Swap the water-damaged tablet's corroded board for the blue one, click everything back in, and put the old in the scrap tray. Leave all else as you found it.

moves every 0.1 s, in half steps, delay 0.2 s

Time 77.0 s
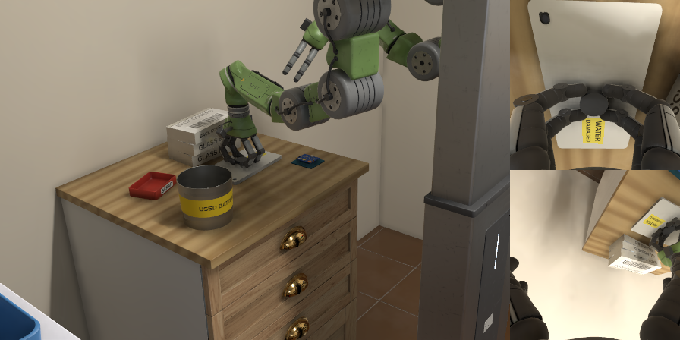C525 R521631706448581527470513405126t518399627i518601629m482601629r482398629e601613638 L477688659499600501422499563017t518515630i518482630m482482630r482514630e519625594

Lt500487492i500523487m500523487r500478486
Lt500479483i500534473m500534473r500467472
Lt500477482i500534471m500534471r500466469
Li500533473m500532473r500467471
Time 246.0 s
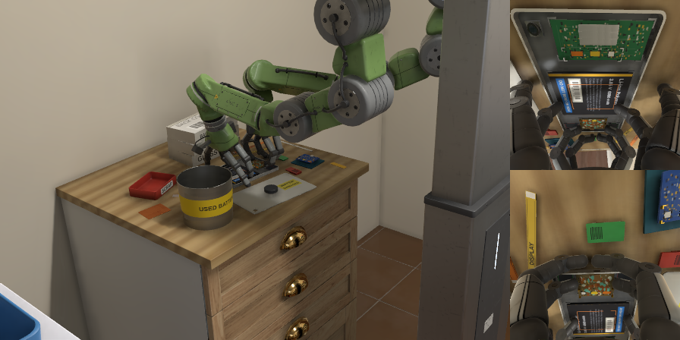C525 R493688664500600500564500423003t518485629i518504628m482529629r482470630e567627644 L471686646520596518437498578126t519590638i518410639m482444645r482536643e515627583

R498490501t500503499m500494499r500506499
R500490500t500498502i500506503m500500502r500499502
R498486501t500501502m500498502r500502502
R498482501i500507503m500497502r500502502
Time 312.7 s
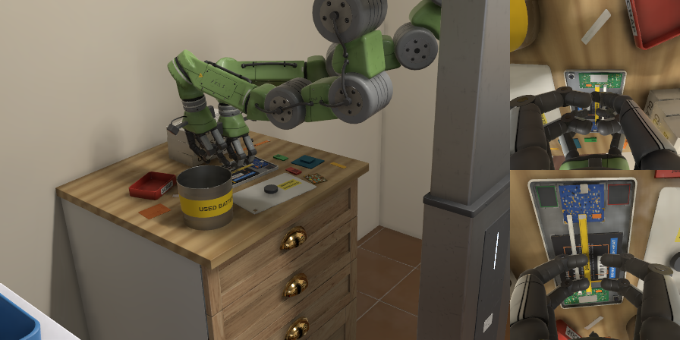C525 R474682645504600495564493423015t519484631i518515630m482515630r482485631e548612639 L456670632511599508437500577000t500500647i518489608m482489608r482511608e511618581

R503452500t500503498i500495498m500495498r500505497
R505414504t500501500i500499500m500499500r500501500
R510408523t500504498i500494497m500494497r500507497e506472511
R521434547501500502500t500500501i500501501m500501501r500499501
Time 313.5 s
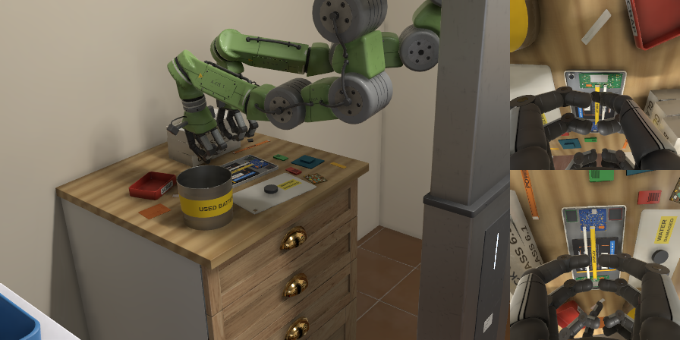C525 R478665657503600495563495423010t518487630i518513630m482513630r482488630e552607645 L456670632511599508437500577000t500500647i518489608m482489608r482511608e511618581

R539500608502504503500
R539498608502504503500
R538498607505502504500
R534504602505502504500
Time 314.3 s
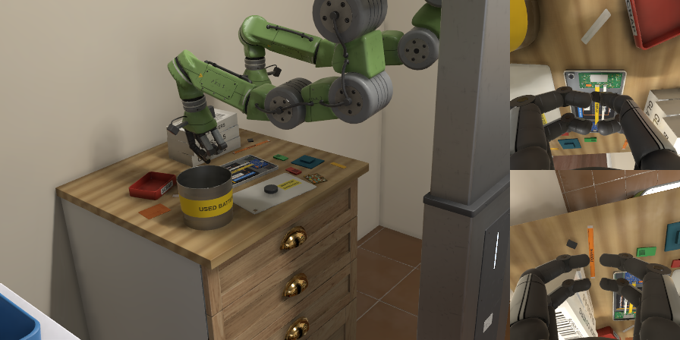C525 R491669698498600498561499421011t518487631i518514631m482514631r482486630e558612661 L456670632510599508437500577000t500500647i518489608m482489608r482511608e511618581

R502566496
R502524496
hold
hold
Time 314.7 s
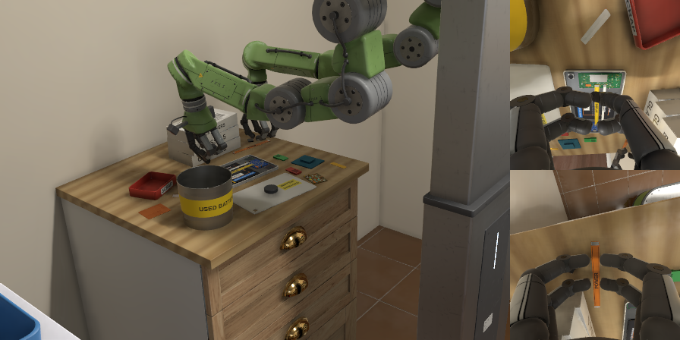C525 R491685700499600498561499421011t518487631i518514631m482514631r482486630e558617661 L456670632511599508437500577000t500500647i518489608m482489608r482511608e511618581

hold
hold
R500500497
hold
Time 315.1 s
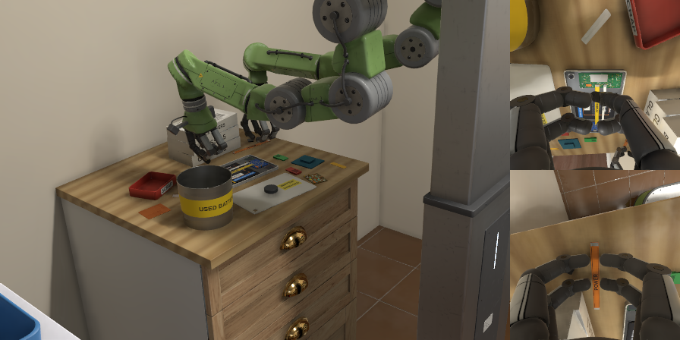C525 R491686699498600498561500421011t518487631i518514631m482514631r482486630e559617661 L456670632510599508437500577000t500500647i518489608m482489608r482511608e511618581

hold
hold
R502506496500500503500
R500512497
R502514499
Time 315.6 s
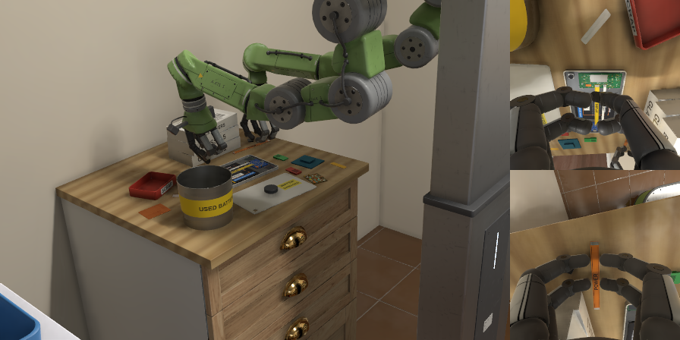C525 R491686699498600498561500421011t518487631i518514631m482514631r482486630e559617661 L456670632511599508437500577000t500500647i518489608m482489608r482511608e511618581

R502508499
R502508499
R502508499
R502508499
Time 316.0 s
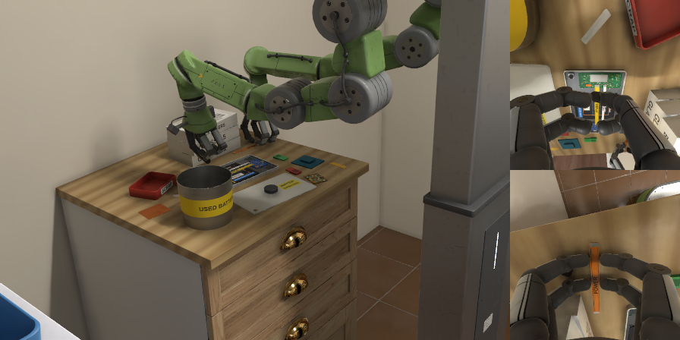C525 R490689699497600498561500421011t518487631i518514631m482514631r482486630e559618661 L456670632511599508437500577000t500500647i518489608m482489608r482511608e511618581

R504506499
hold
R504504499t500499500
hold
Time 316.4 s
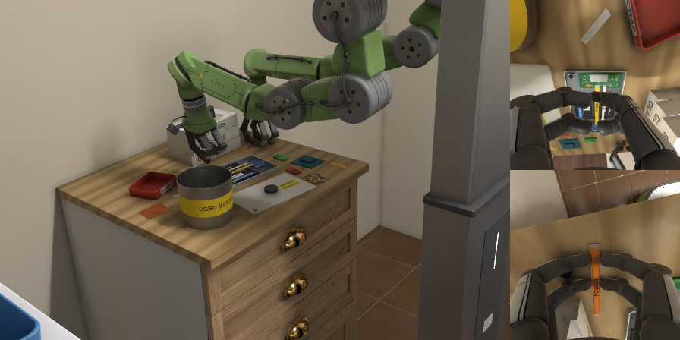C525 R490690699497600499561500421011t518487630i518514630m482514631r482486630e558618661 L456670632510599508437500577000t500500647i518489608m482489608r482511608e511618581

hold
Rt500504501i500496501m500495500r500505500
hold
Rt500504501i500496501m500495500
Rt500499500i500499500m500499500r500501500
R503506498t500501499i500496498m500496498r500504498
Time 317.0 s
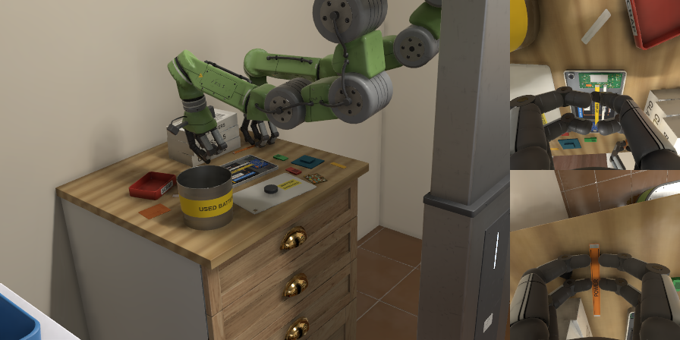C525 R490690699497600499561501421007t518489631i518512631m482511631r482489631e558618661 L456670632510599508437500577000t500500647i518489608m482489608r482511608e511618581

Rt500502498i500496497m500496497r500504497
Ri500496498
Ri500497499
R503500498t500501499
R504494499
R504484499
R504476499
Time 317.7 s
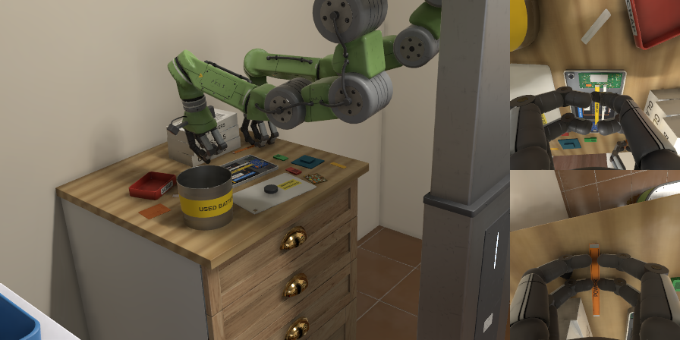C525 R490690699497600498561500421006t518489630i518510630m482511630r482489630e559618661 L456670632511599508437500577000t500500647i518489608m482489608r482511608e511618581

R503456498
R503428498
R504414489
R510424473
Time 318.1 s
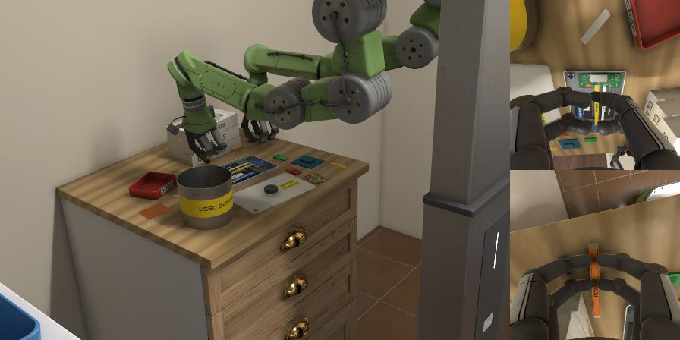C525 R491681699497600499561501421006t518489630i518510630m482511630r482490630e559616660 L456670632511599508437500577000t500500647i518489608m482489608r482511608e511618581

R517446447
R527466420499498498500
R525482401
R518494394499498498500
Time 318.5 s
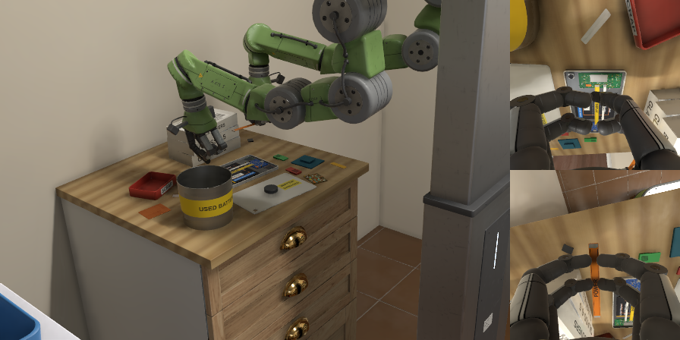C525 R493669689497600499561501421006t518489630i518510630m482511630r482490630e564615654 L456670632511599508437500578000t500500647i518489608m482489608r482511608e511618581

R502500396499498498500
R481500399499496498500
R462502403
R447508407497498500500
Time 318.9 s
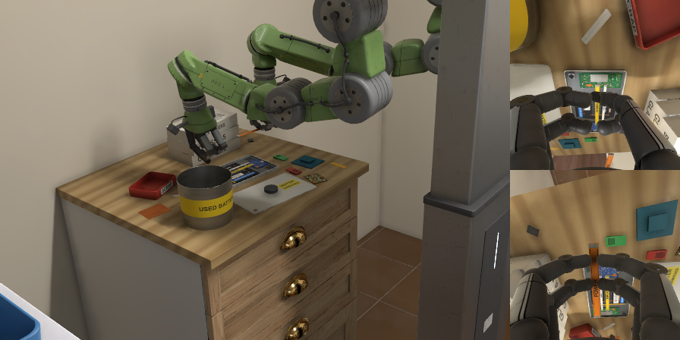C525 R495668671497600499562501422005t518489630i518510630m482511630r482490630e568616645 L456670632510599508437500577000t500500647i518489608m482489608r482511608e511618581

R447520420498498501500
R457534437
R476558461r500503499
R490582483
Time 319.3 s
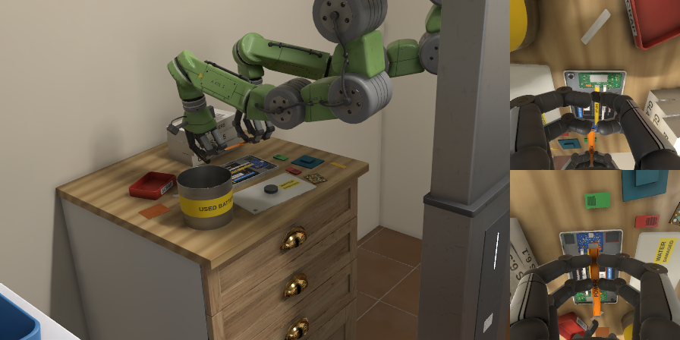C525 R483672651498600499564500423005t518489630i518510630m482511630r482490630e561615640 L456670632511599508437500577000t500500647i518489608m482489608r482511608e511618581

R500576497
R504542502
hold
hold
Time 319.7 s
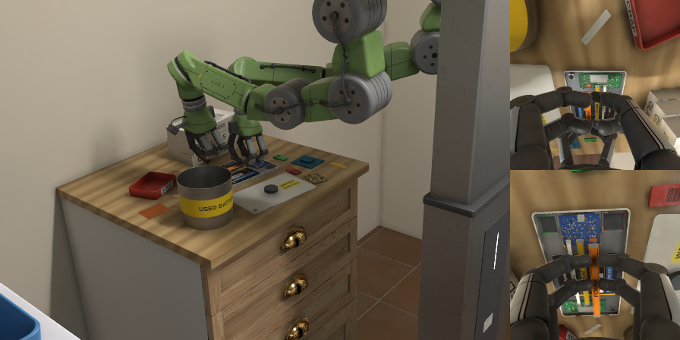C525 R481685649498600498564500423005t518489630i518510630m482510630r482489630e560619639 L456670632510599508437500577000t500500647i518489608m482489608r482511608e511618581

hold
hold
hold
R504500502
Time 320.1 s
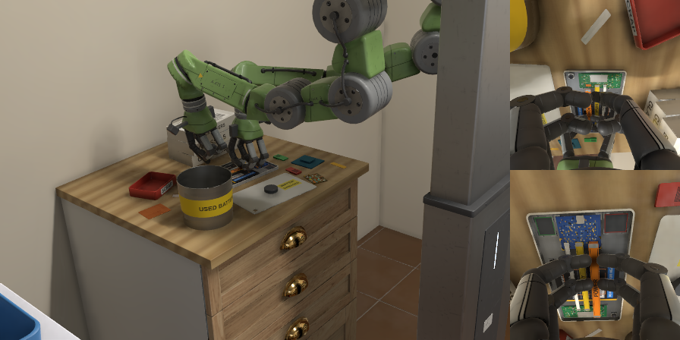C525 R482685649497600498564501423005t518489630i518510630m482510630r482489630e560620639 L456670632511599508437500577000t500500647i518489608m482489608r482511608e511618581

hold
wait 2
R502500499
R502504499
R502506499
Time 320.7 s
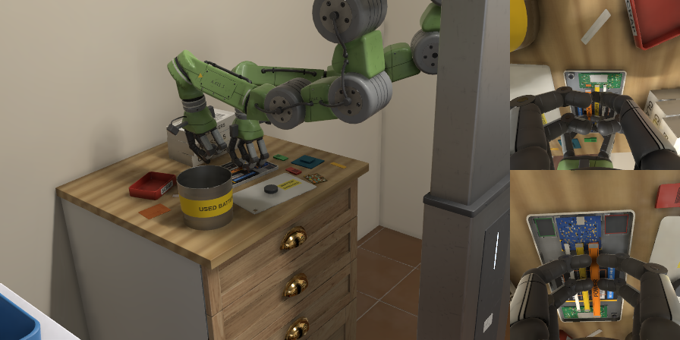C525 R482686649497600498564501423005t518489630i518510630m482510630r482489630e560620639 L456670632511599508437500577000t500500647i518489608m482489608r482511608e511618581

R503508498500502500500
R503506498
R502506499
R502504499
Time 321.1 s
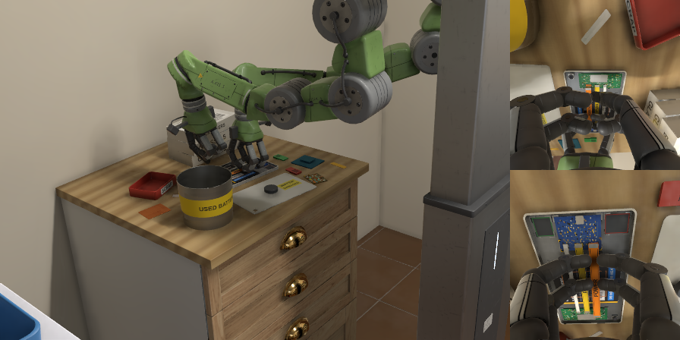C525 R482687649497600498563500422005t518489630i518510630m482510630r482489630e560620639 L456670632511599508437500577000t500500647i518489608m482489608r482511608e511618581

R503506500
R503506500
R503506500
hold
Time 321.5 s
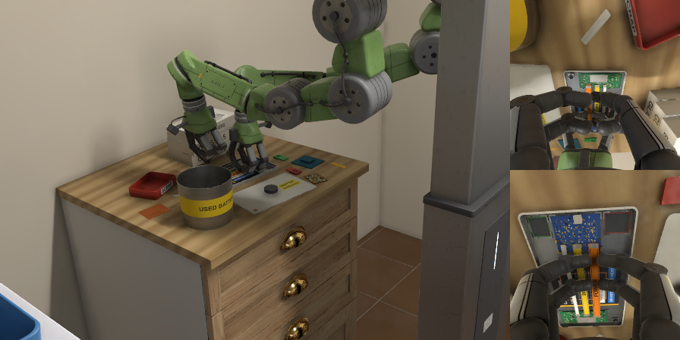C525 R481688649497600498563501422005t518489629i518510630m482510630r482489630e560620639 L456670632511599508437500577000t500500647i518489608m482489608r482511608e511618581

hold
Rt500501500i500498499r500502500
Ri500499500m500499500r500501500
Rt500499500i500501500m500501500r500499500
Rt500498500r500498500
Rt500497500i500502500m500503500r500497500
Rt500496501i500504501m500504501r500496501
Rt500495501i500504501m500505501r500495501
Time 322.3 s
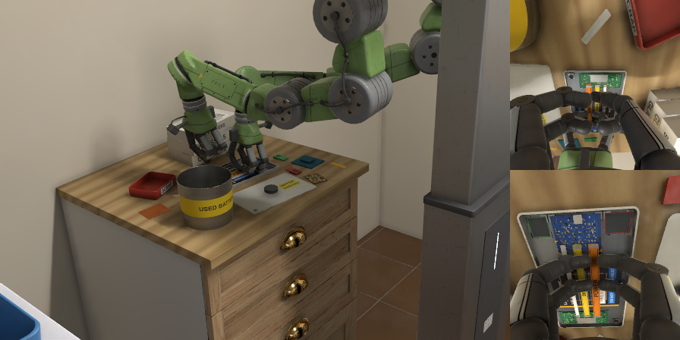C525 R481689649497600499563501422006t518488628i518511629m482511629r482489629e560620639 L456670632511599508437500577000t500500647i518489608m482489608r482511608e511618581

hold
Rt500495502m500504501r500495502
Rm500504501r500495502
Rt500496503m500504502
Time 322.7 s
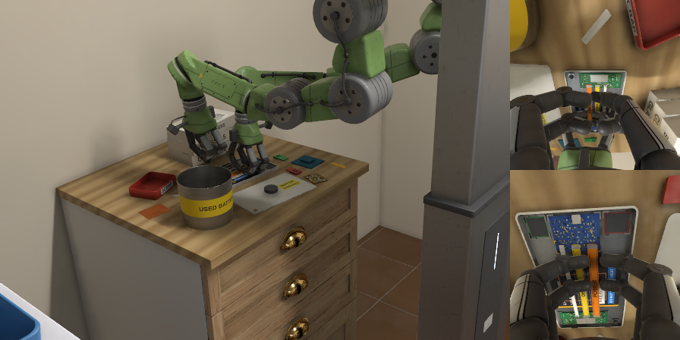C525 R481689649497600498563501422013t518485628i518514630m482515629r482486629e560621639 L456670632510599508437500577000t500500647i518489608m482489608r482511608e511618581

Rt500496503
R504502502r500495503
R504498502t500496503
R504492502
R503488500t500497502m500499500
R499484496499500498500t500499501r500500499
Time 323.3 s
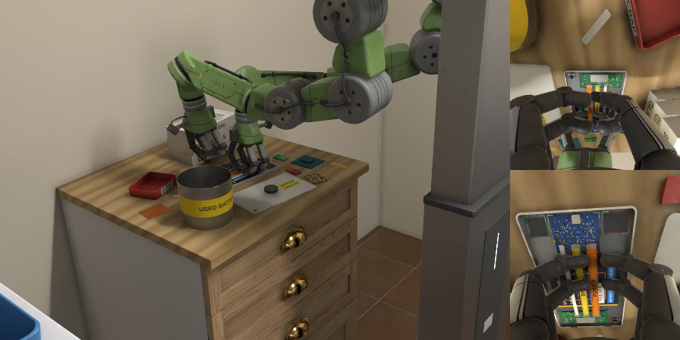C525 R481688649497600499563501422015t518483630i518514630m482517631r482483631e560620639 L456670632511599508437500577000t500500647i518489608m482489608r482511608e511618581

R486486471496498491500t500502499i500501500r500502499
R474488452492496486500t500503499
R479492458494496489500
R492496483i500501501
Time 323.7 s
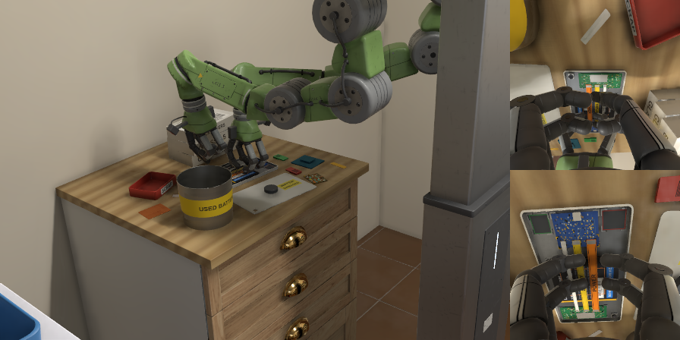C525 R479685644503600496564495423016t518483631i518515630m482516631r482483631e553616638 L456670632510599508437500577000t500500647i518489608m482489608r482511608e511618581

hold
hold
hold
hold
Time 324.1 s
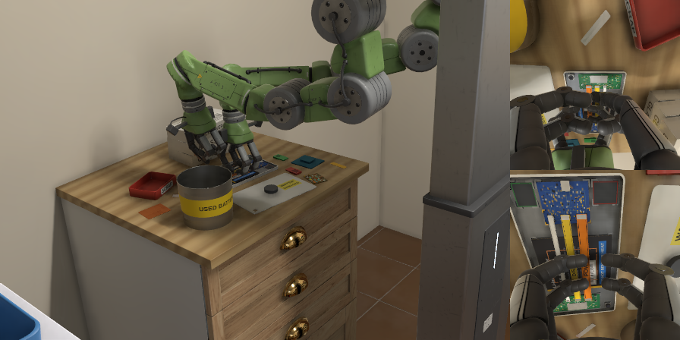C525 R477685642505600495564493424016t518484630i518516631m482516631r482484631e551614638 L456670632511599508437500577000t500500647i518489608m482489608r482511608e511618581

R502502499
R502504499
R503506500
R503508500
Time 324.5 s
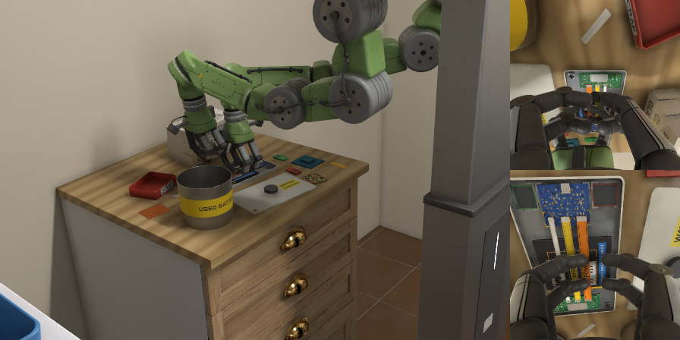C525 R477686642505600495564493424016t518484630i518516631m482516631r482484631e551614638 L456670632511599508437500578000t500500647i518489608m482489608r482511608e511618581

R504510499
R504510499
R503508500
R504510499
